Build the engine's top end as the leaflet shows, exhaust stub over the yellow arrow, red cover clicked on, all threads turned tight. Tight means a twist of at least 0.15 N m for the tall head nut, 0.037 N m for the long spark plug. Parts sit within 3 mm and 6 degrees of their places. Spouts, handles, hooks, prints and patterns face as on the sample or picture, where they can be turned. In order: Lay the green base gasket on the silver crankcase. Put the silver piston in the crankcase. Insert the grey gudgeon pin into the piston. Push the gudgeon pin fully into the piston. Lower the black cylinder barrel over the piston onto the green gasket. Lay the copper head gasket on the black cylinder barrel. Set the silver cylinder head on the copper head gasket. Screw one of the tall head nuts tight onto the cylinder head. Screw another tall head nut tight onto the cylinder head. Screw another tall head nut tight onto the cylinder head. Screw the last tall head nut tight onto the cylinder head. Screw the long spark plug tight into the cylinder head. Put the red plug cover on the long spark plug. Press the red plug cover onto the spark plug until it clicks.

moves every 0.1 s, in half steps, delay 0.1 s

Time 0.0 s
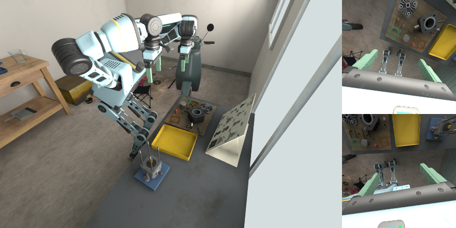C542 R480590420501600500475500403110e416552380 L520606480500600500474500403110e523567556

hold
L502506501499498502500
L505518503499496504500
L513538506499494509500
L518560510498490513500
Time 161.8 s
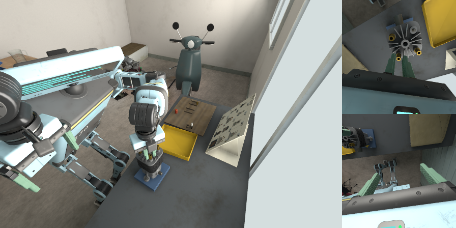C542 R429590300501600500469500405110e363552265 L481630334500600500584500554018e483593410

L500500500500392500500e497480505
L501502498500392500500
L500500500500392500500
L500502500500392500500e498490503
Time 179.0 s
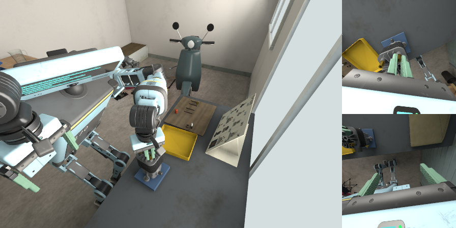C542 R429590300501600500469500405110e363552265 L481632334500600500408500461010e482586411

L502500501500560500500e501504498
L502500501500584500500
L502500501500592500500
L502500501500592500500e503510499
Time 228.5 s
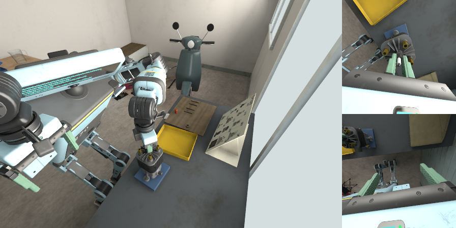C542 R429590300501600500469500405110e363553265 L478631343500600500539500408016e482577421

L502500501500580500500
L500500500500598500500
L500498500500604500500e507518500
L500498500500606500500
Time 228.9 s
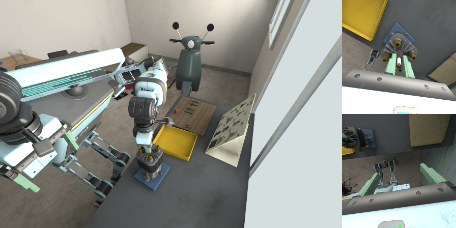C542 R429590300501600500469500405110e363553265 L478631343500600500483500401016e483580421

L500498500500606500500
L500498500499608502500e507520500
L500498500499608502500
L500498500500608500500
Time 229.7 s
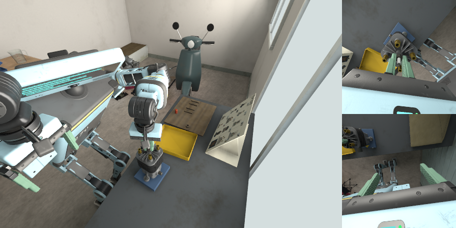C542 R429590300501600500469500405110e363553265 L478631343500600500404500528016e486589419

L500498500500606500500
L500498500500606500500
L502498501500608500500e503512499
L500498500500608500500
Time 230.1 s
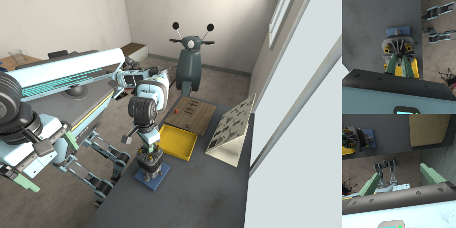C542 R429590300501600500469500405110e363553265 L478631343500600500444500583016e486592419

L500498500500606500500e501508498
L500498500500606500500e499494502
L500498500500606500500e498486503
L502498501500608500500
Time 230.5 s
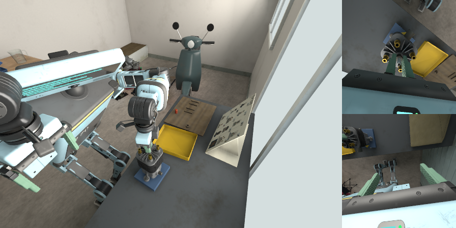C542 R429590300501600500469500405110e363553265 L478631343501600500520500598016e486593419

L502498501500602500500e501506498
L500498500500578500500
L500498500500550500500
L500498500500538500500
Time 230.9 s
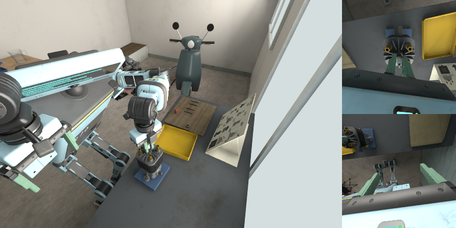C542 R429590300501600500469500405110e363553265 L478631343501600500577500564016e487594419

L502498501500536500500
L502498501500536500500e499498497
L502498501500532500500
L500498500500520500500
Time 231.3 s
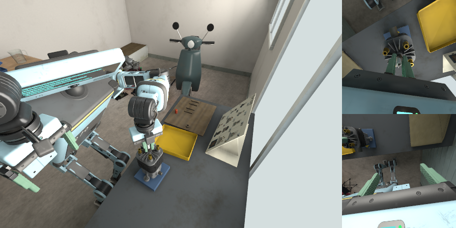C542 R429590300501600500469500405110e363553265 L478631343501600499591500541016e487594418

hold
hold
L502498501500498500508
L502498501500492500500
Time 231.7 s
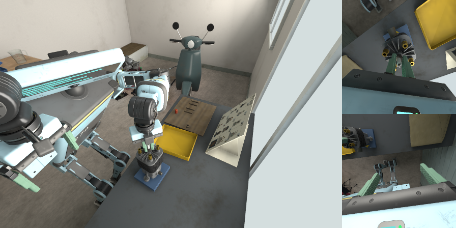C542 R429590300501600500469500405110e363553265 L478631343501600500592500538016e487594418

L500498500500454500500
L498500499500414500500e497486501
L498500499500396500500
L500500500500392500500
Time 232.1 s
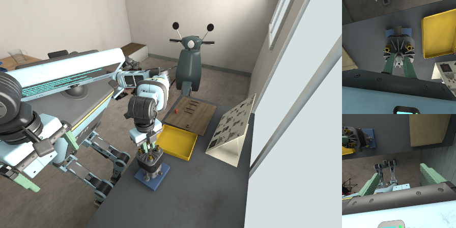C542 R429590300501600500469500405110e363553265 L479630343501600500568500573024e486593419

L500500500500392500500e498488503
L502500501500392500500
L500500500500392500500e497484505
L500502500500390500500
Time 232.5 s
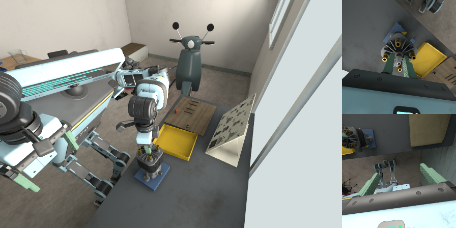C542 R429590300501600500469500405110e363553265 L479630343501600500495500600024e486590419

L500500500500390500500e496484502
L499500502499392502500
L500500500500392500500e494480501
L500500500500392500500
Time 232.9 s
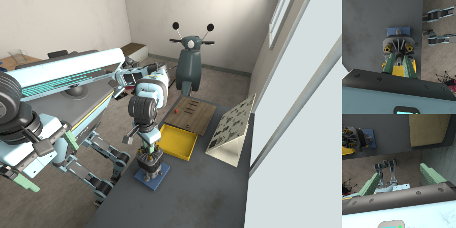C542 R429590300501600500469500405110e363553265 L479631344500600499424501565024e485587420

L498498499500392500500e493478500
L500500500500390500500
L500500500500390500500e493480503
L500500500499392502500
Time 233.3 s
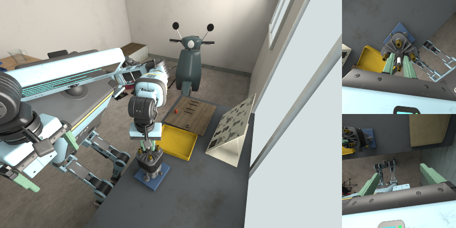C542 R429590300501600500469500405110e363553265 L478631343501600500400501490024e484583420

L500500500499392502500e492478502
L500500500500392500500
L500498500500392500500e489474502
L500500500500392500500
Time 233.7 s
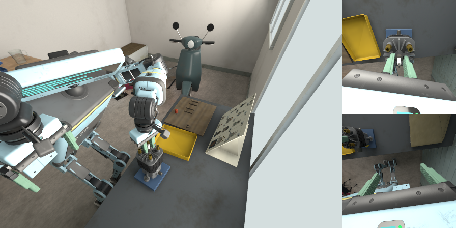C542 R429590300501600500469500405110e363553265 L479631343500600500438500422024e482579421

L500500500500392500500
L500500500500392500500e486474500
L500500500500390500500
L500500500500390500500e484472499
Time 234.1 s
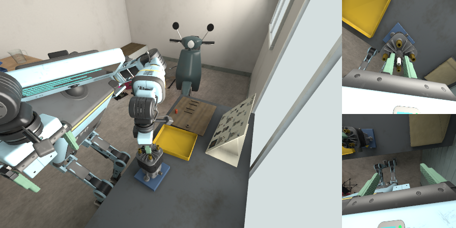C542 R429590300500600500469500405110e363553265 L479631343501600500513500401024e480573421

L500500500500392500500
L500500500500400500500e482472498
L500500500500436500500
L500498500500476500500
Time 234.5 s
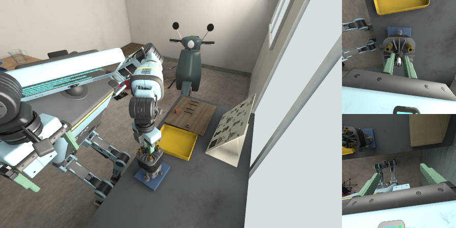C542 R429590300501600500469500405110e363553265 L479631343500600500577500436024e476568420

hold
L500500500500500500489
L500500500
hold
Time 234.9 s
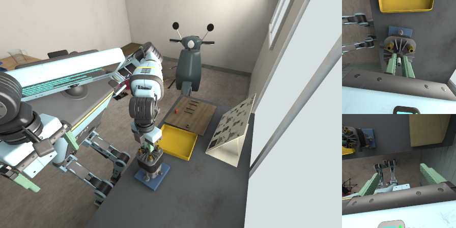C542 R429590300501600500469500405110e363553265 L478631343500600500580500440016e476567420

hold
L500500500500508500500
L500500500500546500500e519530504
L500500500500588500500
L500500500500606500500
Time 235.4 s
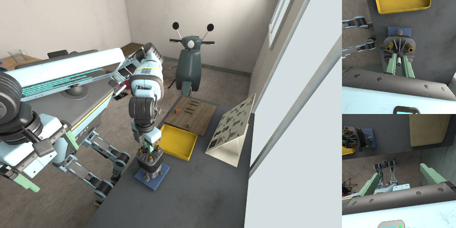C542 R429590300501600500469500405110e363553265 L479631343500600500571500430016e477569420

L500500500500610500500
L500500500499610502500e513524502
L500500500499610502500
L500500500500610500500
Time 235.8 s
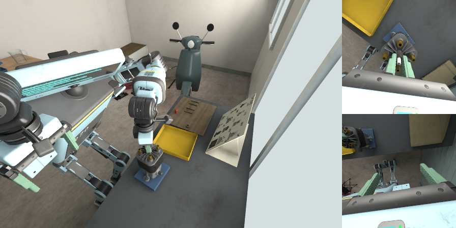C542 R429590300501600500469500405110e363553265 L479631343500600500499500400016e481576421

L500500500500610500500e510524500
L500500500500610500500
L500500500500610500500e507520500
L500500500500608500500e503508499
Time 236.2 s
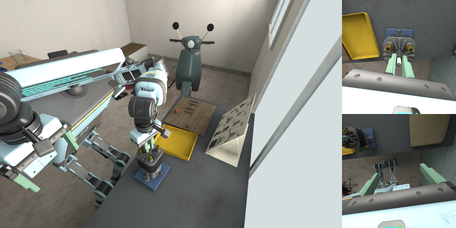C542 R429590300501600500469500405110e363553265 L478631343500600500420500441016e484583420

L500500500500606500500e501504498
L500500500500606500500
L502500501500608500500e506516499
L502500501500610500500
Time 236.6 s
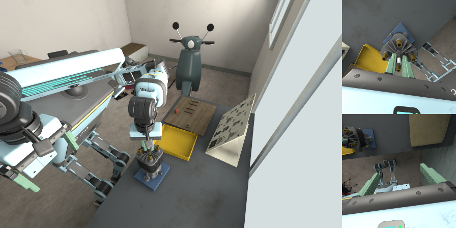C542 R429590300501600500469500405110e363553265 L478631343500600500401500516016e485585420

L502500501500610500500
L502500501500610500500e504516498
L502500501500610500500
L502500501500610500500
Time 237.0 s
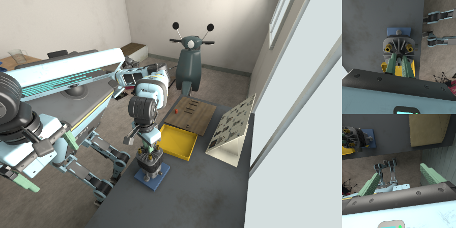C542 R429590300501600500469500405110e363553265 L478631343500600500436500577016e485588420

L502500501500610500500e502510497
L502500501500610500500
L502500501500610500500
L502500501500610500500e502512497
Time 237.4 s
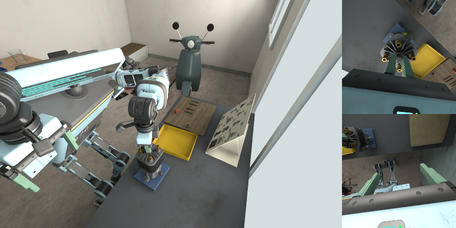C542 R429590300501600500469500405110e363553265 L478631343500600500512500599016e486591419

L502500501500610500500
L502500501500610500500
L502500501500606500500e501508498
L502500501500570500500
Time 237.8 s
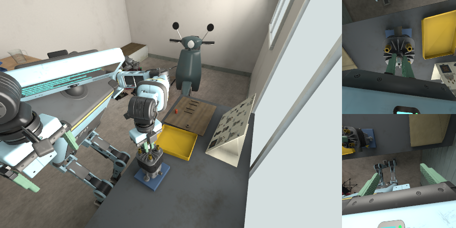C542 R429590300501600500469500405110e363553265 L478631343500600500581500559016e487594418

hold
L500500500500504500500
hold
L500500500500500500508
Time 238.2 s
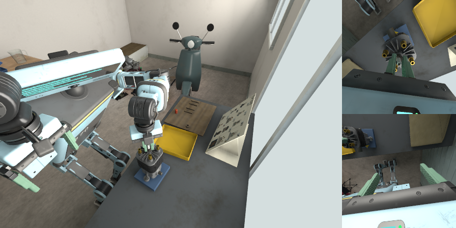C542 R429590300501600500469500405110e363553265 L478631343500600500595500531016e487595418

hold
hold
hold
L500500500500494500500
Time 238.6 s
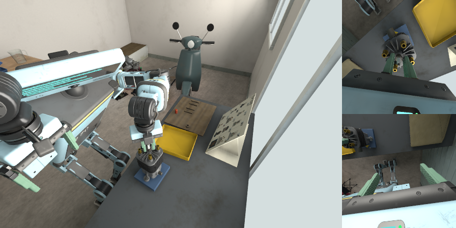C542 R429590300501600500469500405110e363553265 L479631344500600500595500531024e487595418

L500500500500458500500e498484503
L500500500500418500500e495466511
L500500500500398500500
L500500500500392500500e495478507
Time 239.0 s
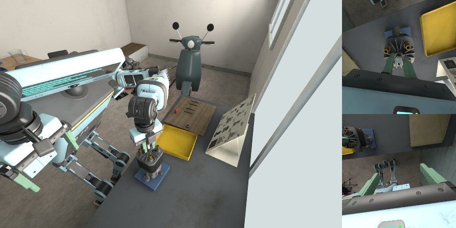C542 R429590300501600500469500405110e363553265 L479631343501600500575500566024e486591419

L501500498500390500500
L500500500500390500500
L500500500500392500500e494480501
L500500500500392500500
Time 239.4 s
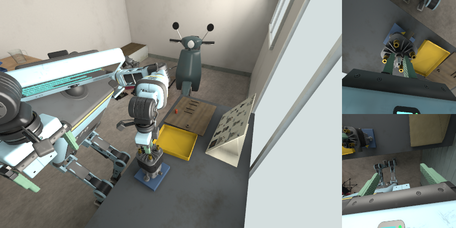C542 R429590300501600500469500405110e363553265 L479631343500600500495500600024e485586420

L500500500500390500500
L500500500500392500500e493480503
L500500500500392500500
L500498500500392500500
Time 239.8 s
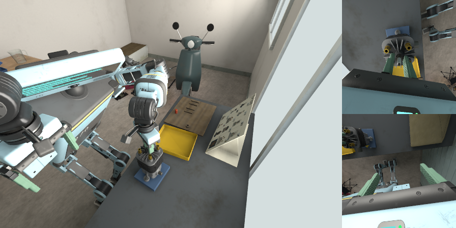C542 R429590300501600500469500405110e363553265 L479631343500600500431501573024e484583420

L499500502500390500500
L500500500500390500500
L500500500500392500500
L500500500500392500500e492480502
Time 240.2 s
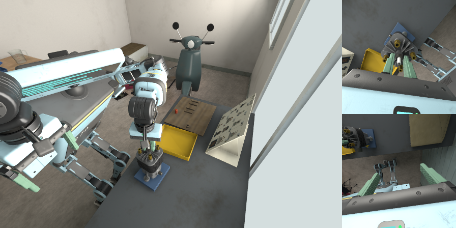C542 R429590300501600500469500405110e363553265 L479631343501600500400501500024e483580421

L500500500500392500500
L500500500499392502500e489474502
L500500500499390502500
L500498500500392500500
